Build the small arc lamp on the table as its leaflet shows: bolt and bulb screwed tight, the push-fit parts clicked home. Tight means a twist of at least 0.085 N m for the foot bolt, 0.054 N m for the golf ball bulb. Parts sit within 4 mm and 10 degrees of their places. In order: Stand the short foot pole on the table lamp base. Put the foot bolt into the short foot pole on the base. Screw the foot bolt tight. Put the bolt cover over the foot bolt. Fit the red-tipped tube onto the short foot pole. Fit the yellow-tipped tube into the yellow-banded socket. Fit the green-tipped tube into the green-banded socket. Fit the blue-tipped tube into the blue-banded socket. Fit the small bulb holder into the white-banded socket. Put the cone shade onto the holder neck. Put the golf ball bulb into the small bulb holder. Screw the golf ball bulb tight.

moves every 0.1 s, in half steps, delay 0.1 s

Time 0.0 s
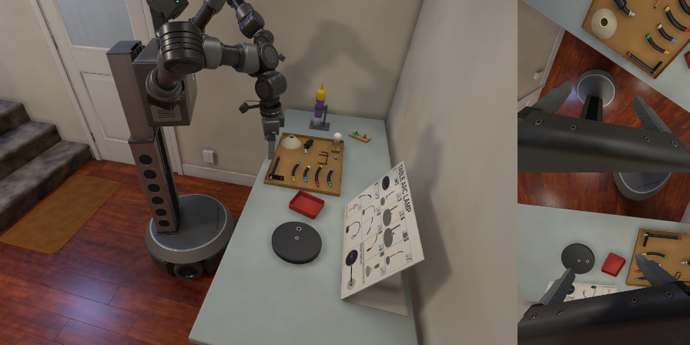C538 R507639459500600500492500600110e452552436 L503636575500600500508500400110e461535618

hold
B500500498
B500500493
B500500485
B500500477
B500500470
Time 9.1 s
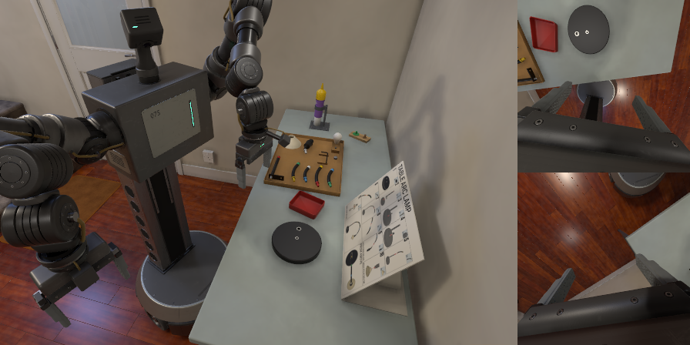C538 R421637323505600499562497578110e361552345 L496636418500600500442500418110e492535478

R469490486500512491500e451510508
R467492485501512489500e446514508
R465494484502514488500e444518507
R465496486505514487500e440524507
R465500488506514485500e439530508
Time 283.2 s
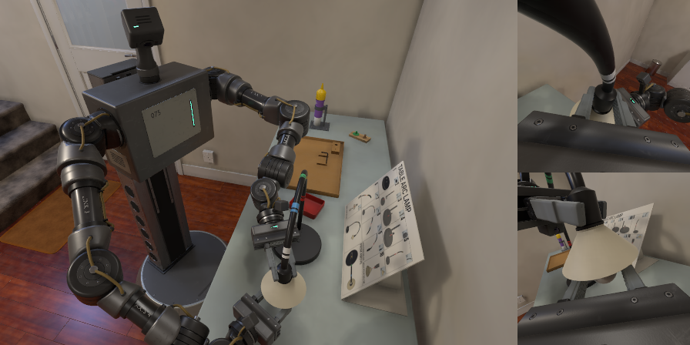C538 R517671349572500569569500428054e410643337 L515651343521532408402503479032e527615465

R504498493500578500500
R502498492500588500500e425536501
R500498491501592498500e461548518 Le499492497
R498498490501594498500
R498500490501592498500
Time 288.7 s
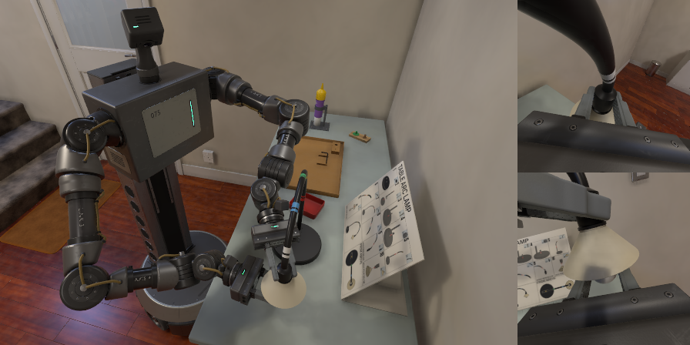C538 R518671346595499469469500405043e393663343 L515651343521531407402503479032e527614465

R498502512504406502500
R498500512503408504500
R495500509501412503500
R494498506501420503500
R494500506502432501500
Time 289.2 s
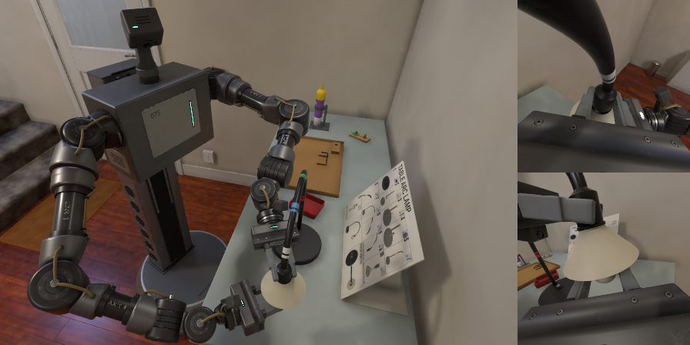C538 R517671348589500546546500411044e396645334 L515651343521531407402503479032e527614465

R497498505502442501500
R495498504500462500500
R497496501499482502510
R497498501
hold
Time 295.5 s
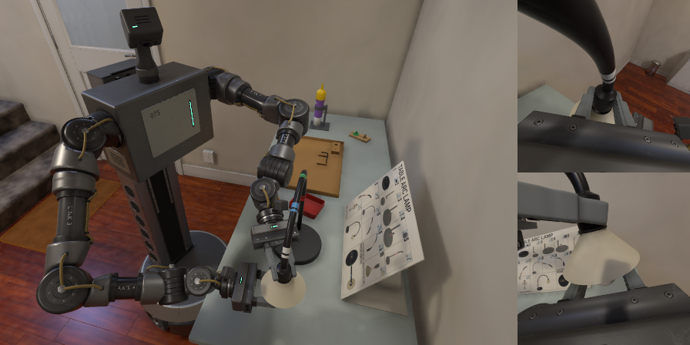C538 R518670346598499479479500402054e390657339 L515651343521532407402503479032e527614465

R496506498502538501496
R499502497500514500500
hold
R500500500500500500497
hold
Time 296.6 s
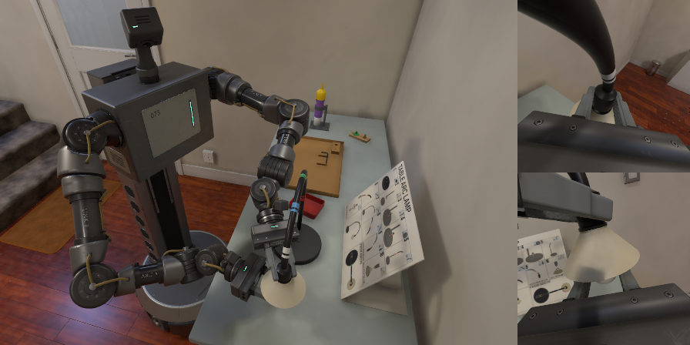C538 R518671346590500456456500410043e398668349 L515651343521532407402503479032e527614465

R502498508498418499509
R501500512502406501500e467404435
R498500512503404504500e504418454
R499500511503408504500e542440477
R497500510503412504500e575456495
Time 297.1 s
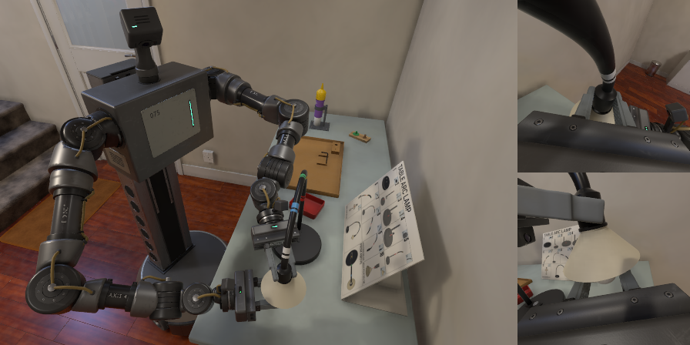C538 R518671347598499518518498402043e390650335 L515651343521531407402504479032e527614466

R496500507504422502500e599466510
R494500506504432502500
R495498504501440503500
R496496503499462502500
R499496502500484500510
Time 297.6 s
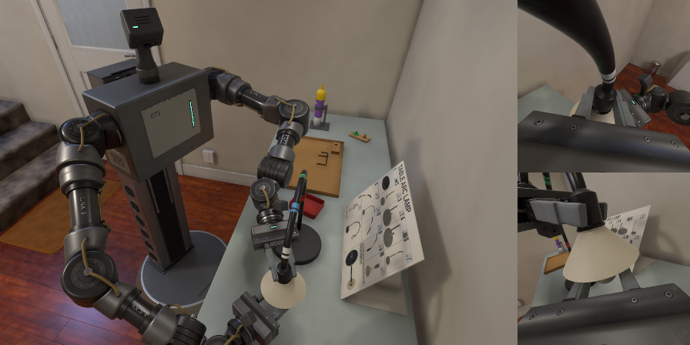C538 R517671349568500573573500432044e413642338 L515651343521531407402503479032e527614465

hold
hold
hold
R502502501500504500500
R503502499500522500500
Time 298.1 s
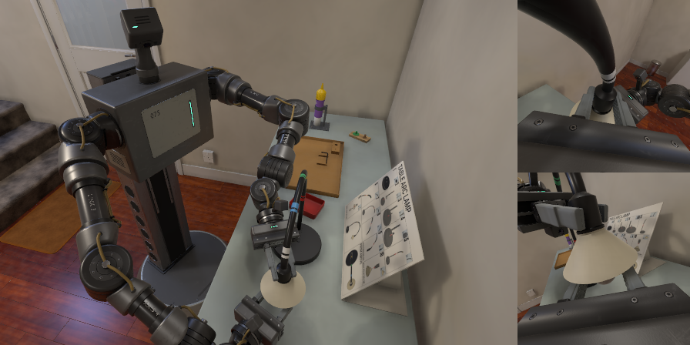C538 R517670349563500578578500437054e418642340 L515651344521532408402503479032e527614465

R502502496500544500500
R501498494500558500500
R501498494500568500500
R504498493500578500500
R502498492500588500500
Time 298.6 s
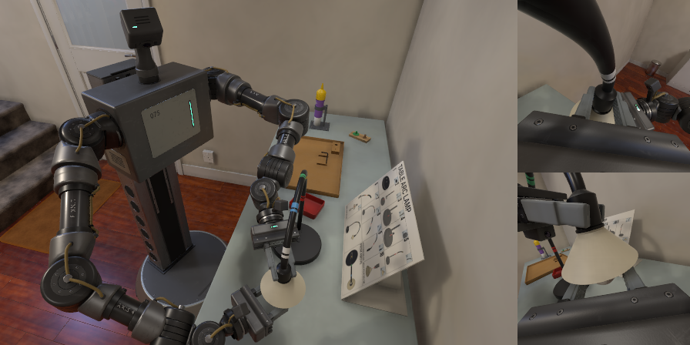C538 R518671349586500551551500414054e399645334 L515651343521531407402503479032e527614466

R501496489501594498500
R498498490501594498500
R497500489500590500500
R498502492500582500497
R497506496502552501496
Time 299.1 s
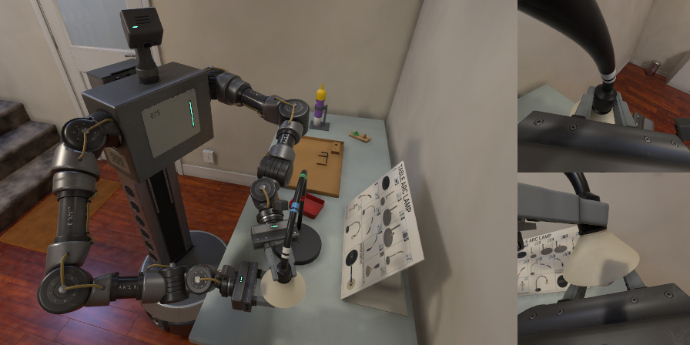C538 R518670346597499477477500403054e392660341 L515651344521532408402503479032e527614466

hold
hold
R498498499500500500497
R500500500500500500500
R500498500500500500497
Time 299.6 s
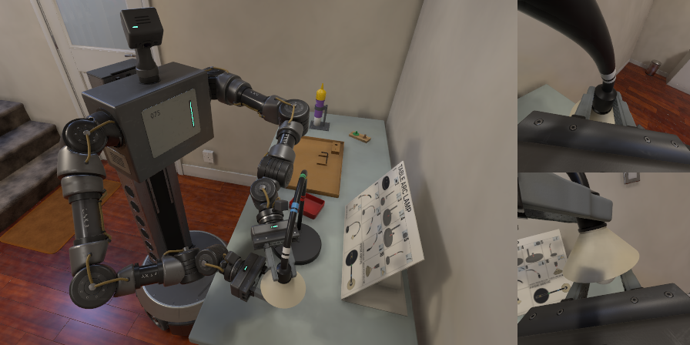C538 R517671345590500456456500410047e398668348 L515651343521532407402503479032e527614465

hold
R498500499500500500497
hold
R502498501500492500500
R504496505499460497496
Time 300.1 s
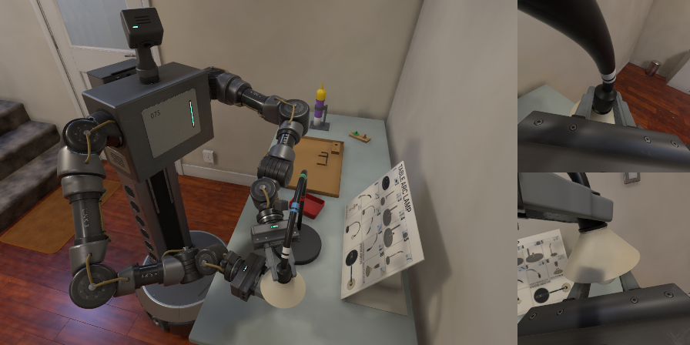C538 R518670346590500456456500410043e398668348 L515651344521532407402503479032e527614465

R503496506499428497509
R500500509500408500500
R498500512501406503500
R498500512503406504500
R496500512501410503500
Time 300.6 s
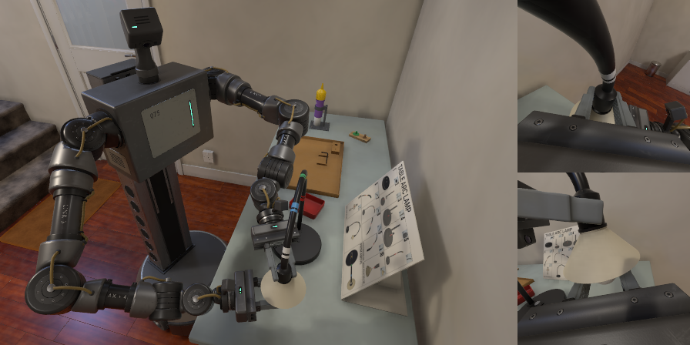C538 R518670347598499518518499402044e389652336 L515651343521531407402503479032e527614466

R496500507502416501500
R496500507502428501500
R495500504502436501500
R496498503499452502500
R497498501499474502510
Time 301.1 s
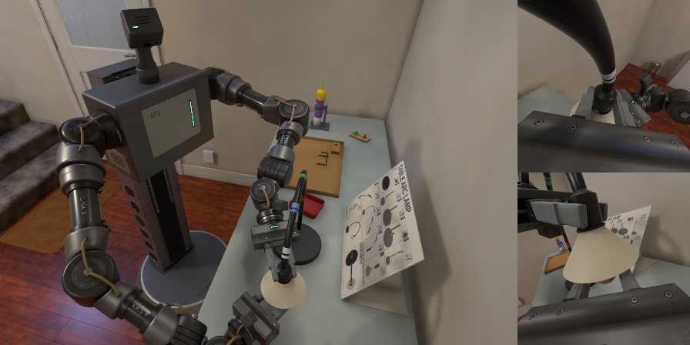C538 R517671349567499574574500433044e411643337 L515651343521531407402503479032e527614465

hold
hold
hold
hold
hold
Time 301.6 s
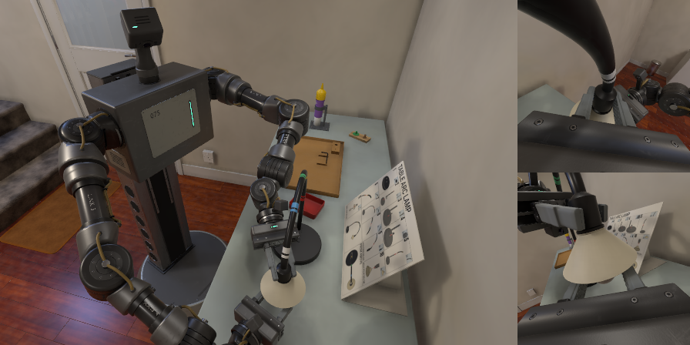C538 R517670349563500578578500437054e419641340 L515651344521532407402503479032e527614466

hold
R500500500500504500500
R503500499500524500500
R503500499500544500500
R500498496501558498500
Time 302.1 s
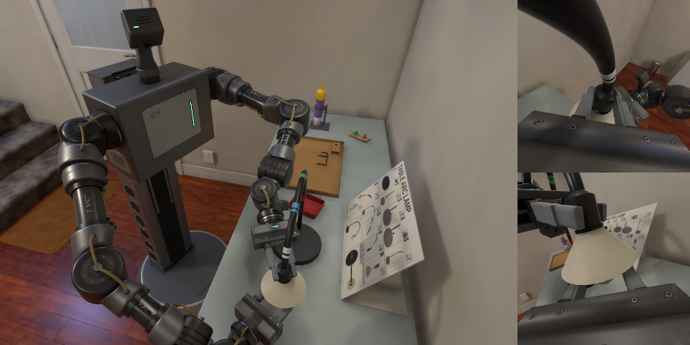C538 R518671349570500572572501430054e415642338 L515651344521532408402503479032e527614465

R501498494501568498500
R504498493500580500500
R504498493500588500500e428540507
R500498491501594498500
R498498490501594498500
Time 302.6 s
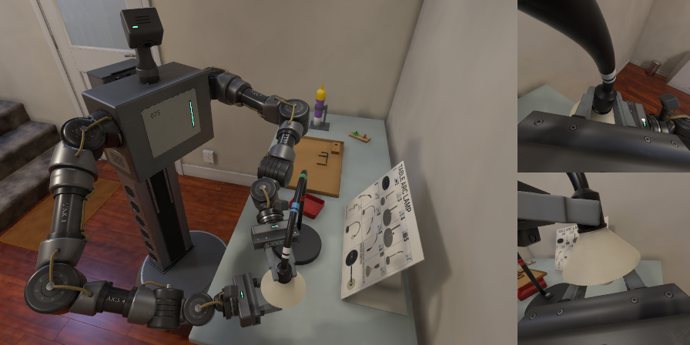C538 R518670348599500516516500401054e390650335 L515651343521531407402503479032e527614465

R498498490501592498500
R498500492500580500497
R496506495502552501496
hold
R499500497500506500497
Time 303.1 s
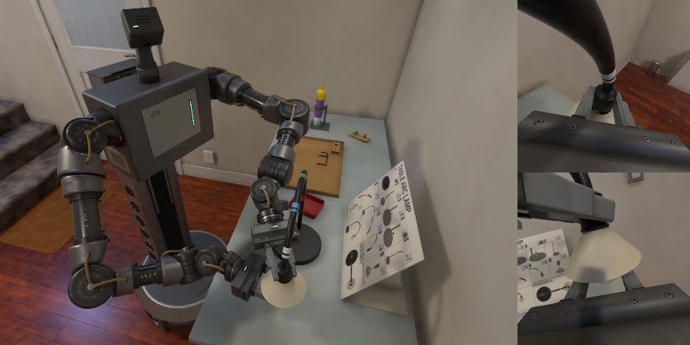C538 R518670346591500458458500409050e397668349 L515651344521532408402503479032e527614465

hold
R500498500500500500497
hold
R500498500500500500497
hold
hold
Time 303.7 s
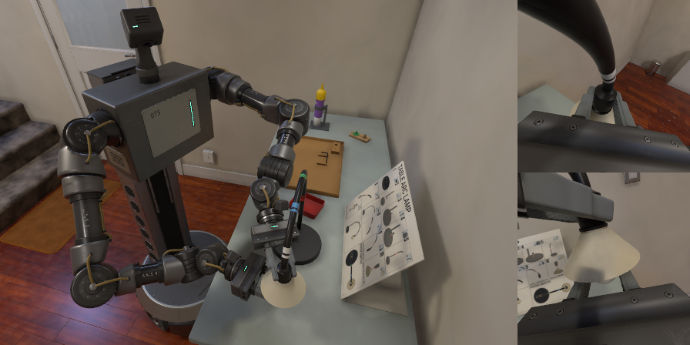C538 R518671346590500456456500410044e398669350 L515651344521532408402503479032e527614465

R501498503501492498496
R504496505499460497509
R504496509498426499500
R500500509500408500500e453398423
R498502512502404501500
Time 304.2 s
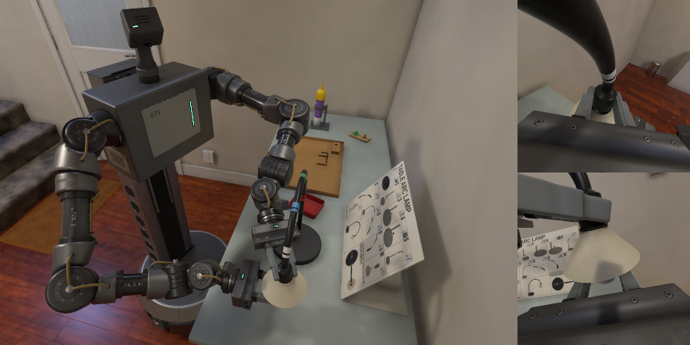C538 R518670347599499486486499401044e391661342 L515651343521531407402504479032e527614465

R498502512503408504500
R498500512501410503500
R497500510501418503500
R496500507502426501500
R497500505502434501500
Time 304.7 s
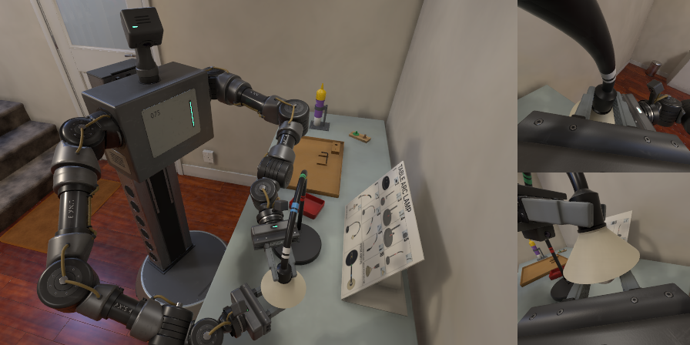C538 R517671349581500558558500419044e399645335 L515651343521531407402504479032e527614465

R498498504502452501500
R499498502499476502510
hold
hold
hold
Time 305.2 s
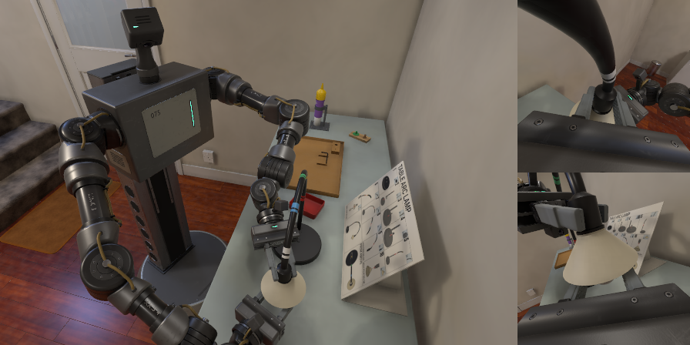C538 R517670349562500578578500438054e419641340 L515651344521531407402503479032e527614465

hold
R502502501500516500500
R503502499500538500500
R500500496500556500500
R499496493501566498500
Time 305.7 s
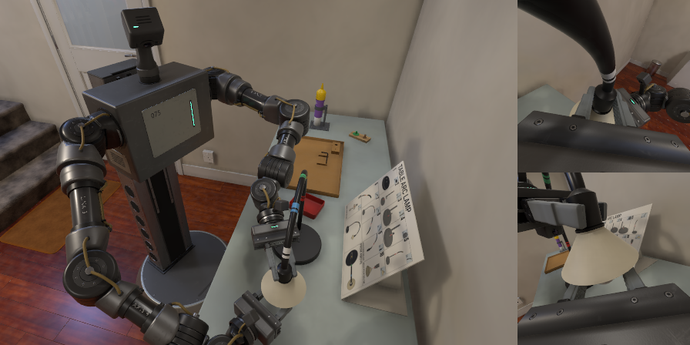C538 R518671350574500567567501426054e411642337 L515651343521531407402503479032e527614465

R502498492501578498500
R503498490501586498500
R501496489500592500500
R499496488500598500500
R498498490501596498500
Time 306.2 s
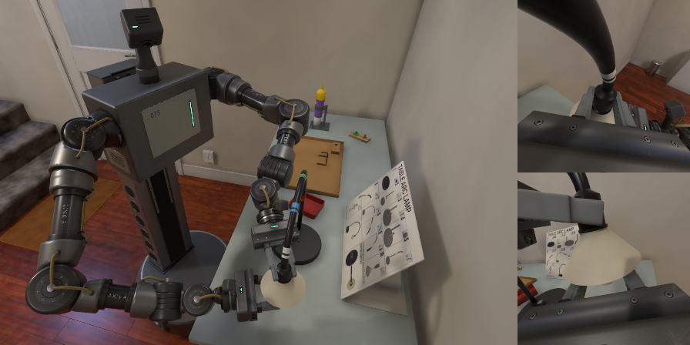C538 R518670348600500505505500400054e389652336 L515651344521531407402503479032e527614466

R496502491503588499497e562596580
R495506493502558501496
R497504496502526501500
R497502496500508500497
R498498499
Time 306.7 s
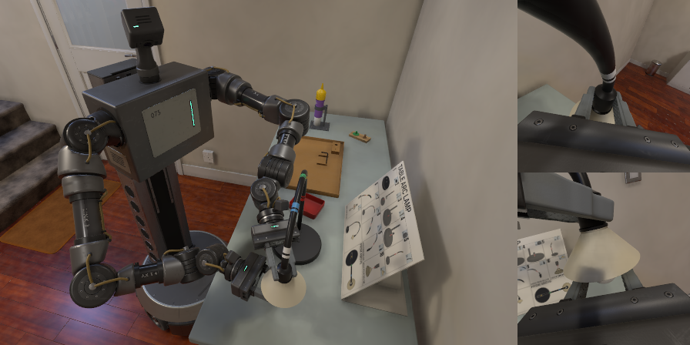C538 R518670346590500456456501410047e397669349 L515651344521531407402503479032e527614465

R500498500500500500497
hold
R500498500500500500497
hold
hold
R500500500498496499496
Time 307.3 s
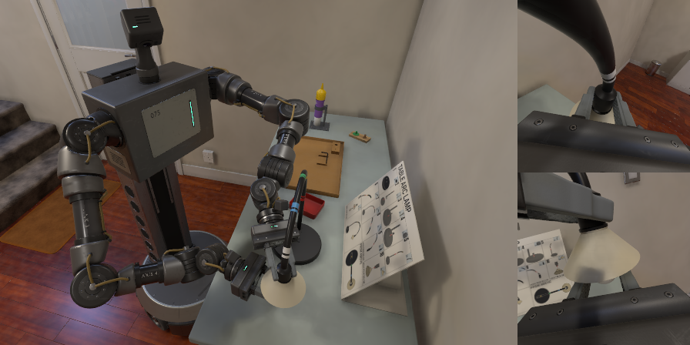C538 R518670346590500456456501410043e398669350 L515651344521531407402503479032e527614465

R503496504498468499509
R505496507498432499500
R502498510500410500500
R498502512502404501500
R498500512501406503500
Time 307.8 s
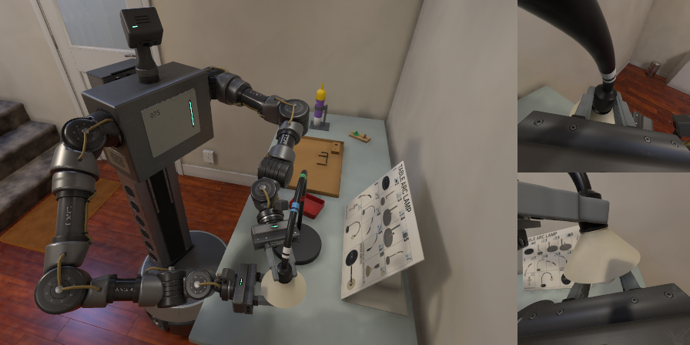C538 R518670347600499491491499400044e389657339 L515651343521530407402504479032e527614466

R499500511501408503500
R497500510503416504500
R496500507502426501500
R495500504502434501500
R496498503500448500500
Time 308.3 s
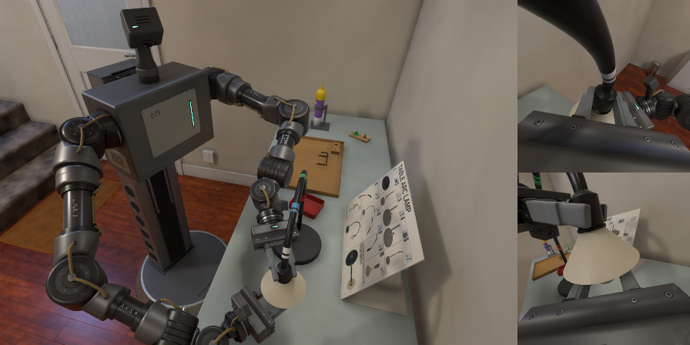C538 R517670349579500561561500421044e403644335 L515651343521531407402503479032e527614465

R497498501499472502500
R500498500500490500510
R498498499
R500498500500500500500
hold
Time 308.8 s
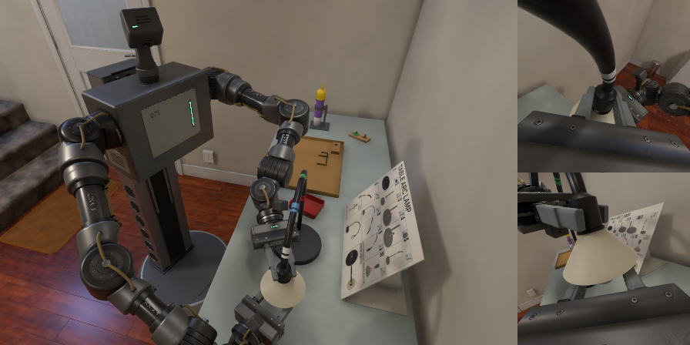C538 R517670349562500578578500438054e419641340 L514651344521531407402503479032e527614465

R502502501500512500500
R501502498500534500500
R501502494500552500500
R502498492500562500500
R504498493500574500500
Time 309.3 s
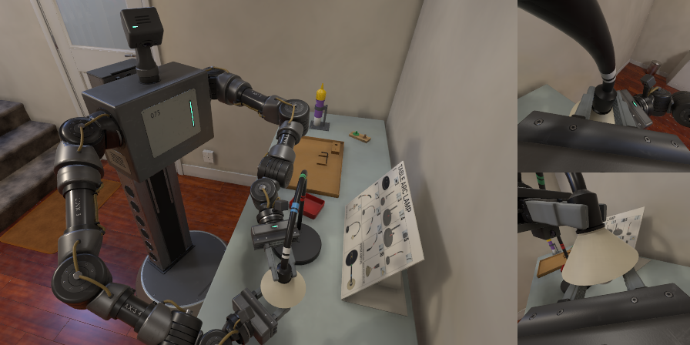C538 R518670349579500561561500421054e406643336 L515651343521531407402503479032e527614465

R504498493501584498500
R500496491501594498500e441552516
R499496488501598498500
R497498489501596498500
R496502491500590500497
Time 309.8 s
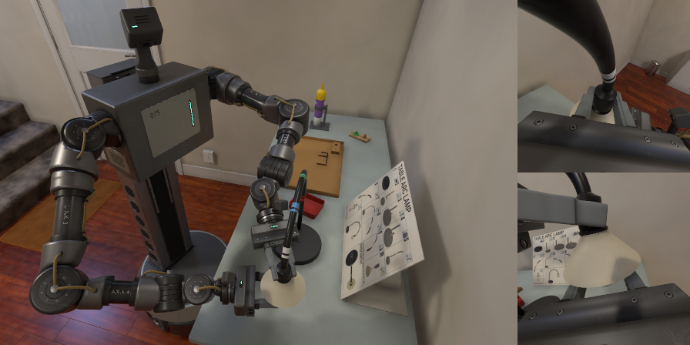C538 R519670347600499491491500400054e389655338 L515651344521531407402503479032e527614466

R495504493502566501496
hold
R498502499500510500497
hold
R500502500500500500497
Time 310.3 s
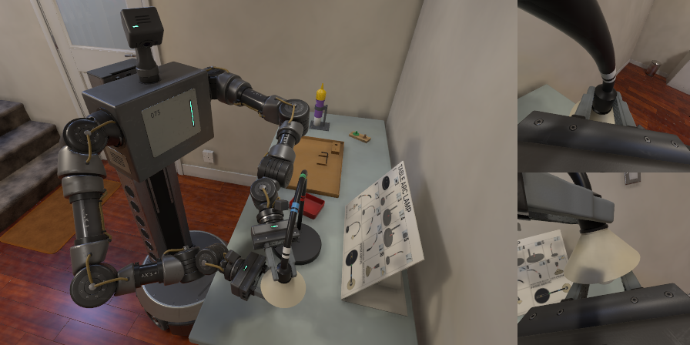C538 R518670346590500456456500410047e397670350 L515651344521531407402503479032e527614465

R500500500
R500500500500500500497
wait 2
R500500500500500500496
R504496502500474500509
R503496506498438499500
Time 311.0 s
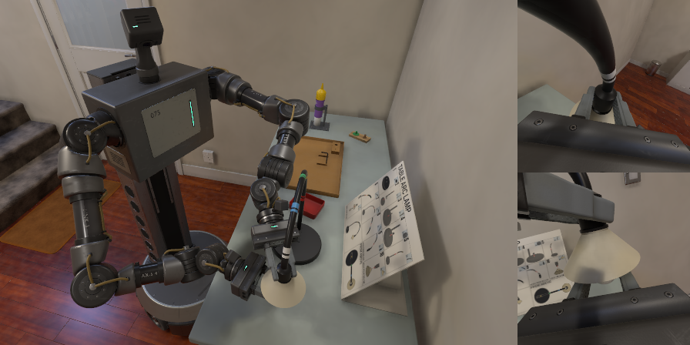C538 R518670346590500456456500410043e397670350 L515651344521531407402503479032e527614465

R502498508500414500500
R499502511502406501500
R499502511504406502500
R498502512501406503500
R497500510501412503500
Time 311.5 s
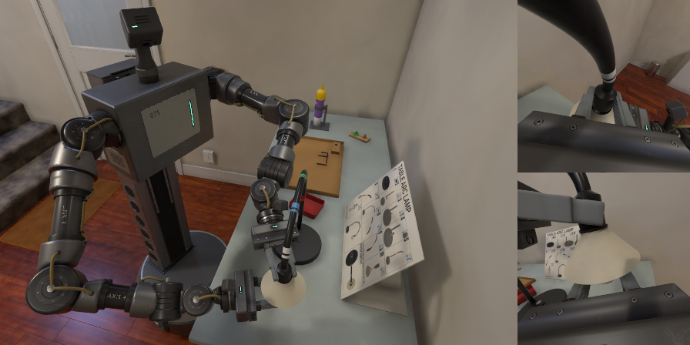C538 R518670348599499512512499401044e389652336 L515651343521531407402503479032e527614466

R494500508501422503509
R494500506501432503500
R495498504500442500500
R497496501500466500500
hold
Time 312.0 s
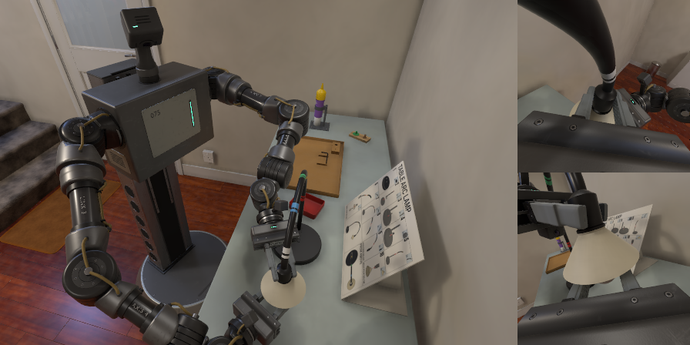C538 R517670350567500574574501433045e414642338 L515651343522531407402503478032e527614465

hold
R498498499498500499510
hold
hold
hold
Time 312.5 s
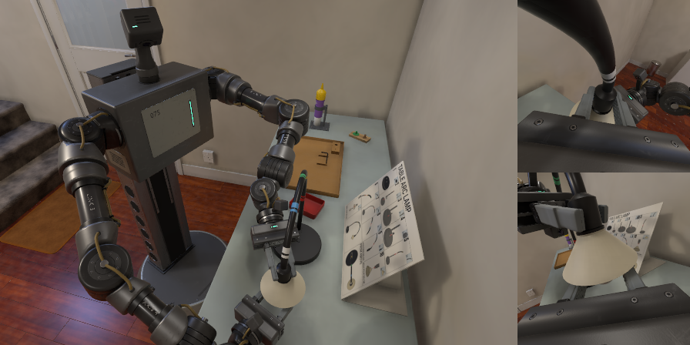C538 R517670349563500578578500437054e418641340 L515651344521531407402503479032e527614465

hold
hold
R503502499500522500500
R504500497500546500500
R498498495500560500500
R498494495501568498500
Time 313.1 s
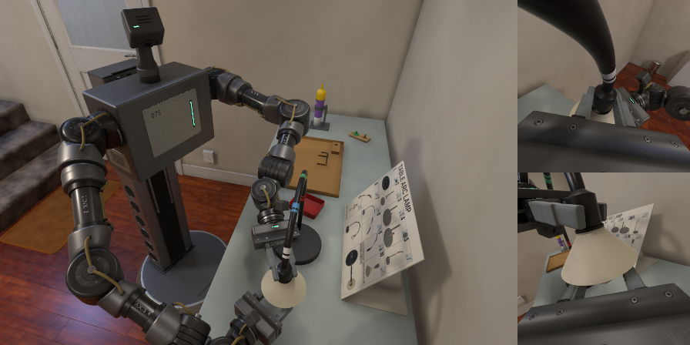C538 R518671350569500572572500431054e409643337 L515651344521532408402503479032e527614465

R501496494501578498500e403538496
R502498492501586498500
R501496489501590498500
R498498490500590500497
R497500494502562501500
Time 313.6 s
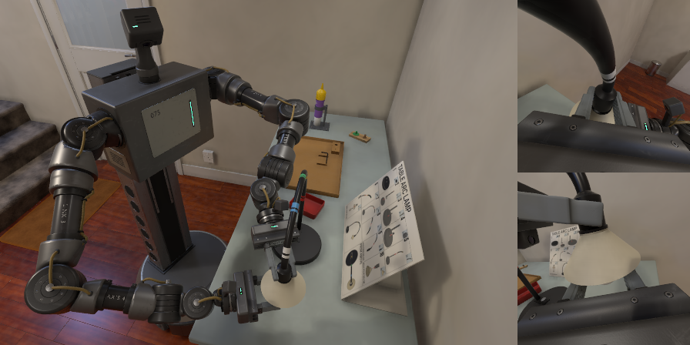C538 R518670348599500517517500401054e388653337 L515651344521531407402503479032e527614465

R496502498502530501496
R498500495
R499500497500502500497
R500500500500500500500
R501498503500500500497
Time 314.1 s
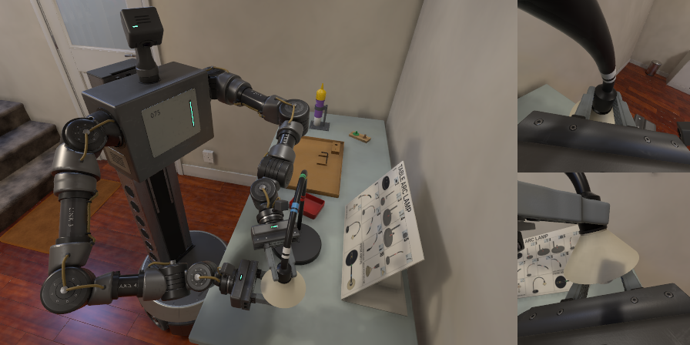C538 R518670346598500481481500402047e389661341 L515651343521531407402503479032e527614465

hold
R500500500500500500497
hold
R500500500500496500500
R503498504498466499500
R502500508498430499500
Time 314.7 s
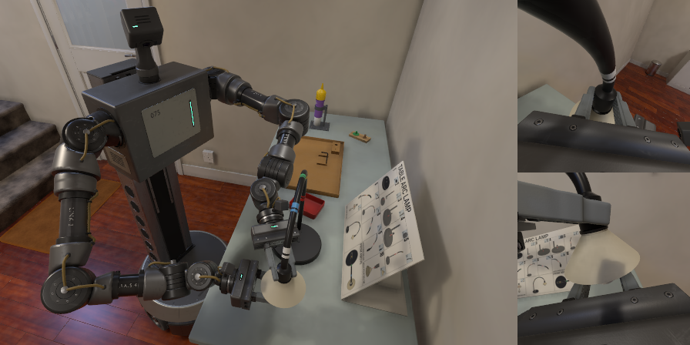C538 R518670347598500482482500402043e390661341 L515651344521532408402503478032e527614465

R497500510500408500496
R494502511502404501509
R494502511501410503500
R495500509501420503500
R496500507501432503500
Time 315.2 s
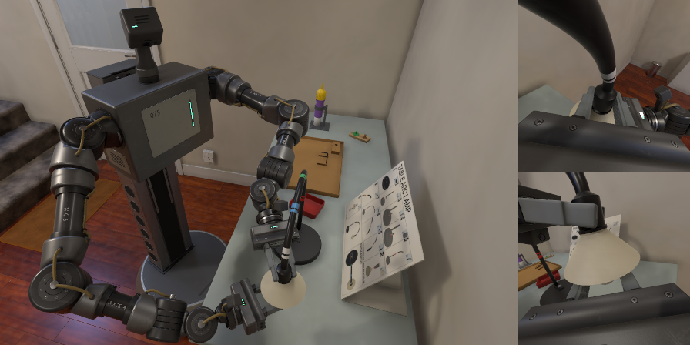C538 R518670349588499547547500412045e396647335 L515651343522531407402503478032e527614465

R494498506500442500500
R495498504500462500500
hold
R497498501
R498498499500500500510
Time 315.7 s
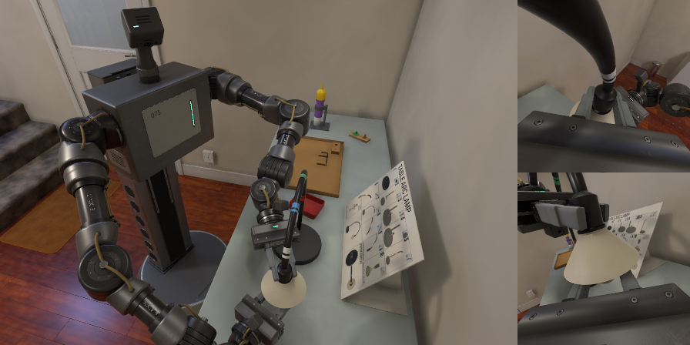C538 R517670350563500578578501437044e418641340 L515651344522531408402503478032e527614465

hold
hold
hold
hold
hold
R500500500500500500512 L498500499500500500500
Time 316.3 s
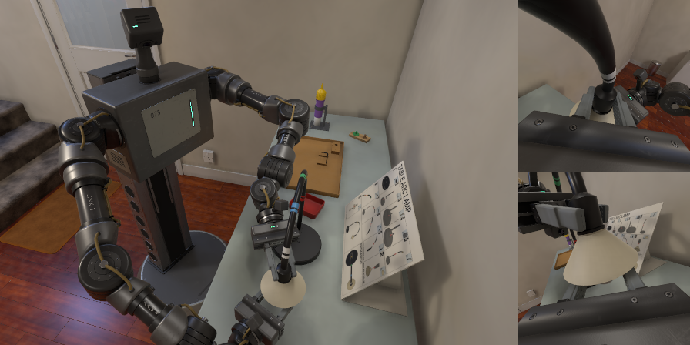C538 R517670350563500578578501437054e418641340 L515651344521531407402503479032e527614465

L499500497497500501500
L497498496496500503500
L497498496496500503500
hold
L498500499499500502500
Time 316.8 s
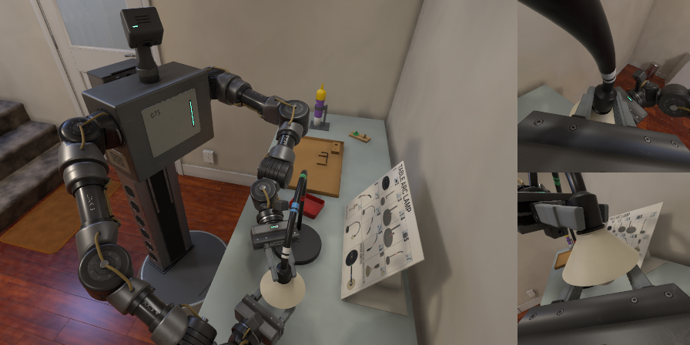C538 R517670350563500578578501437066e418641340 L514651343521530407402501479032e527615466

hold
hold
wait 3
R483500482 L500500500500500500522
R468502463 L498498504
R455508444 L493492526
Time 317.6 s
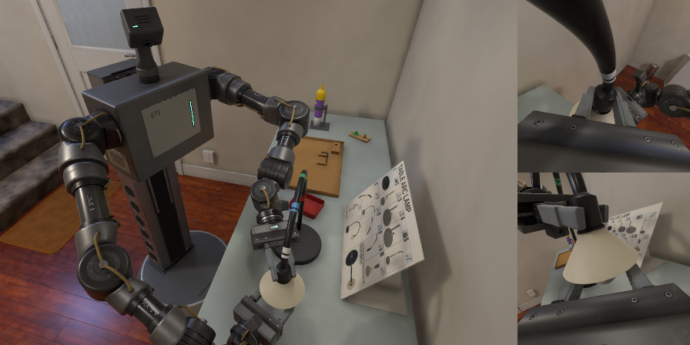C538 R515670348563500578578501437066e418641339 L514651343521529407402501479032e527615466

R453514443 L489482551
R453518443 L487476575e538482552
R457520448 L485474580e537478554
R467520455 L485478571e529478547
R473520465 L488484553
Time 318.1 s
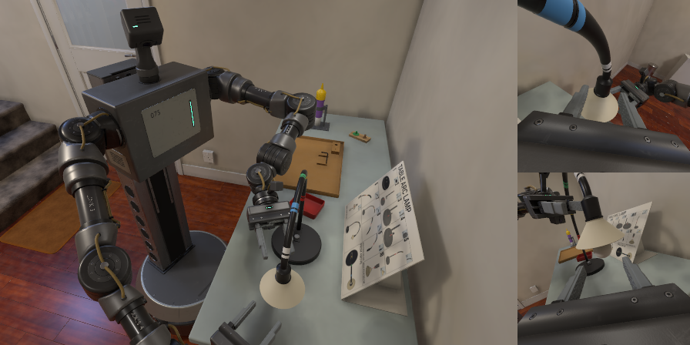C538 R504674334563500578578501437066e417642340 L511646357521529407402501478054e534612474

R485512481 L493492530
R494504494
hold
hold
hold
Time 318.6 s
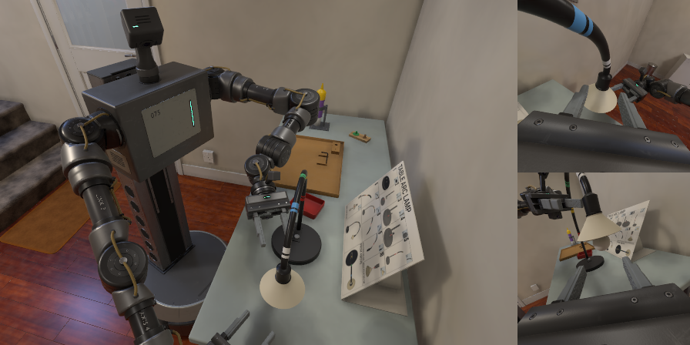C538 R501676330563500578578501437066e424645345 L510645363521529407402501479054e537610479

hold
hold
L496490495498492492460
L492482489496484482460
L488476485494478477460
L491474484495476475463
